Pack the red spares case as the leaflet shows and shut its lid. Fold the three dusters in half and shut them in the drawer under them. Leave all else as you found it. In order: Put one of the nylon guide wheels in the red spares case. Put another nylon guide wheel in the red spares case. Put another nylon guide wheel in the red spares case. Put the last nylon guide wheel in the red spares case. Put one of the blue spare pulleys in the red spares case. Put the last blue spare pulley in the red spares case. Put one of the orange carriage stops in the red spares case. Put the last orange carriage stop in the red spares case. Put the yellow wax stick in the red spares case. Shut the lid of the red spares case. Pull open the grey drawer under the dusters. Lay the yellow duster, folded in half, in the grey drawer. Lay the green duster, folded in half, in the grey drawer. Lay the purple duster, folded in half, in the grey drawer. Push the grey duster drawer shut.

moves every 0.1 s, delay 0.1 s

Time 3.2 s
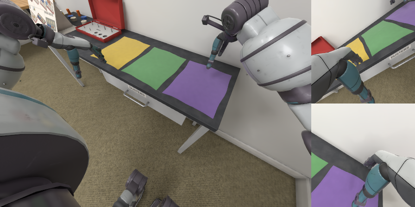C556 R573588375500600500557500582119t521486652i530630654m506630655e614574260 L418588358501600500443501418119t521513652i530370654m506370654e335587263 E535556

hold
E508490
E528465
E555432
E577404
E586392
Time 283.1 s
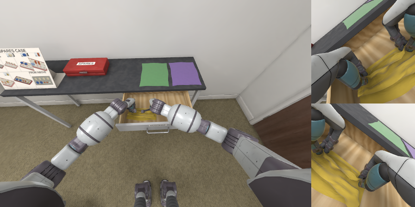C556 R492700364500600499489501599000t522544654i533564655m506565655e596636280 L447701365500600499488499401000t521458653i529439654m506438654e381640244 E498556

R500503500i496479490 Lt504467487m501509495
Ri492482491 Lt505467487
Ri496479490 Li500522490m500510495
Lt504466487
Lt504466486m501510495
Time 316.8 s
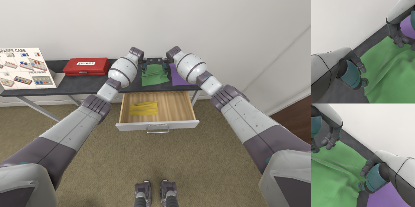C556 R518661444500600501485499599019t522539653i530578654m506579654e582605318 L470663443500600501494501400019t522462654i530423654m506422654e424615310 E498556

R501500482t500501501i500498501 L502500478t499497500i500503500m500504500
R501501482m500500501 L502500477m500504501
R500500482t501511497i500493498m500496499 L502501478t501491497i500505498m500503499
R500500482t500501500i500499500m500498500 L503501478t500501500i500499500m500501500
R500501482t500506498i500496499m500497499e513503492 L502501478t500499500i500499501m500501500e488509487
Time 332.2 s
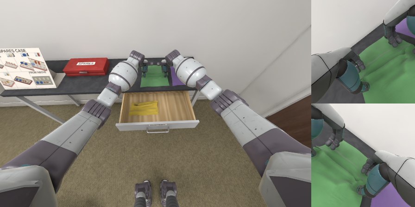C556 R517666441500600501486499599046t521525653i530591654m506591654e581609316 L471667440500600501494501400046t521475653i530409654m505409654e425618308 E498556

R500506500499500500500 L500506500
R500504500 L500504500
R500502500
hold
hold
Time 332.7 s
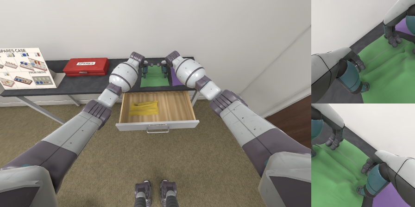C556 R517668441500600500486500599046t521525653i530591654m506591654e580609316 L471669440500600500494500400046t521475653i530409654m505409654e426618308 E498556

hold
L500501500
R500502500 L500502500
R500503500 L500503500
R500504500 L500504500
R500505500 L500505500
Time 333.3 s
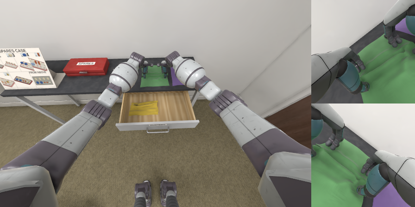C556 R517668441500600500486500599046t521525653i530591654m506591654e580609316 L471670440500600500494500400046t521475653i530409654m505409654e426618308 E498556

L500506500
Rt501500500
Lm501500500
Lt501501500
hold
L500505501
hold
Rt501504500i500497500m500496500 Lt501497500i500503500m500503500
Rt501505500i500496500 Lt501496500i500504500m500504500
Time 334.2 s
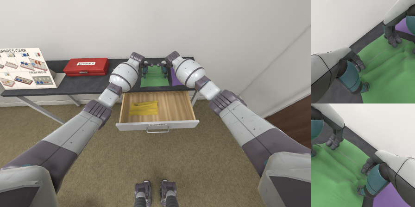C556 R517668441500600500486500599045t521525653i530591654m506590654e580609317 L471670440500600500494500400045t521475653i530409654m506409654e426618309 E498556

R500504501m500496500 Lm500504500
Rt501500500i500495500m500495500 Li500504500m500505500
Rt501500500i500495500 L500504501t501496500m500505500
Ri500495500m500495500 Lt501495500i500503500
Ri500495500m500495500 L500505501i500503500m500505500
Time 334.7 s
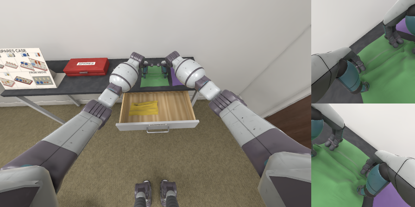C556 R517668441500600500486500599039t520525653i530585655m506583654e580609316 L471669440500600500494500400039t521475653i530415654m506415654e426618308 E498556

Ri500494500m500495500 Lt501499500i500503500m500505500
Ri500494500m500495500 Li500503501m500505500
Ri500493500m500495500 Li500503501m500505500
R501505500i500492499m500495500 Li500504500m500506500
R501506499i500491499m500495500 Li500506500m500506500
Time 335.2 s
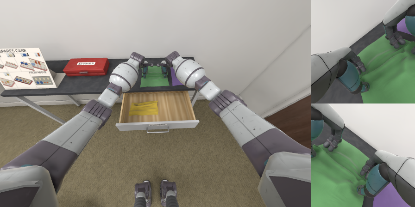C556 R517668442500600501486499599032t521526653i530581656m506575654e580609316 L471669440500600501494501400036t521476653i530419655m506420655e426618308 E498556

Ri500491499m500495500 Li500507500m500501500
Ri500491499m500495500 Li500506500m500501499
Ri500489499m500495500 Lt500499500i500507500
Ri500489498m500495500 Li500507499
R501506499i500488498m500495500 Li500507499
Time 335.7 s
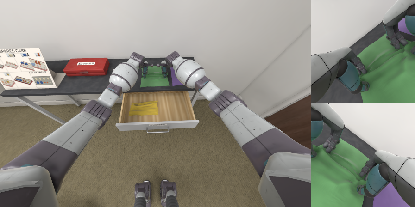C556 R517668442499600502486498599026t521526653i530576657m506568655e580610316 L471669441500600501494501400030t521474653i530427656m506421655e426618308 E498556

Ri500487498m500495500 Li500508499
Rm500495500 L499505499i500507499
Ri499488498m500496500 Li500507499
R500505498t500510499i499489497m500498499 Li500508499
Rt501520496i499485494m500496497 Lt501491499i499506498m500502499
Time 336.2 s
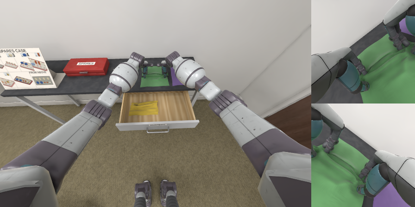C556 R517668441500600501486499599016t521527653i530565656m506561655e580609316 L471669440500600501494501400026t521474653i530435655m506421654e426618308 E498556

R501505499t502528494i499482493m500493496 Lt501482497i499510496m500505499
Rt503525494i499486494m501493497 Lt502474494i499513493m500508497
Lt502475494i499512495m500507498
Rt502521494i499488495 Li499510496m500506498
Rt502522493m500494497 Lt502482495
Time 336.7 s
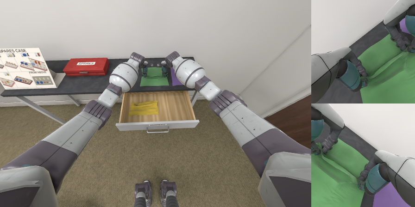C556 R517668441500600500486500599000t522537652i531557653m507559653e580609316 L471670440500600500494500400005t521461652i528442653m506430652e426618308 E498556

Lt502481494i500513495m500503500
Rt502523493i495491496 Lt503480494m500503500
Lt503479494m500503500
Lt503477494m500504500
Rt502523493i497489495 Lt503477493
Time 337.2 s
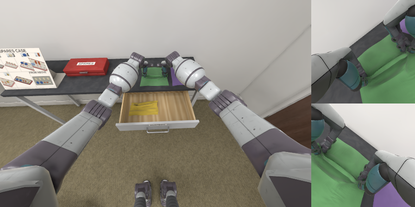C556 R517668441500600500486500599000t521538653i531556653m506558653e580609316 L472670440500600501494501400002t520462653i526442653m506435651e426618308 E498556

Lt504476493m500503500
hold
Ri495491496
Lt504476492m500502499
R500502501 L499502500
R500499501i498489495 L500500501
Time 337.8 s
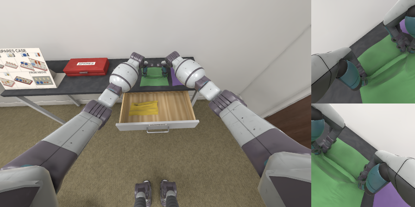C556 R517668441500600500486500599000t521538652i530557653m506558653e580609316 L472670440500600500494501400001t520461653i526442653m506437652e426618308 E498556

R500496501t503523493 L500497501
R500493501 L500494500
R499490499 L501491499
R499490498 L501490498
R499490498 L501489498
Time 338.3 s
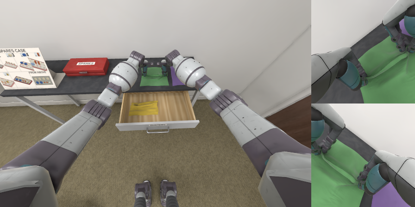C556 R516665441500600500486500599000t522538653i533555653m506558653e581608316 L472666440500600501494501400001t520461653i526442653m506438651e426618308 E498556

R499489499 L501489499
R499487499 L501488499
R499485498 L500486498
R500484497 L500483497
R500483497 L500483497
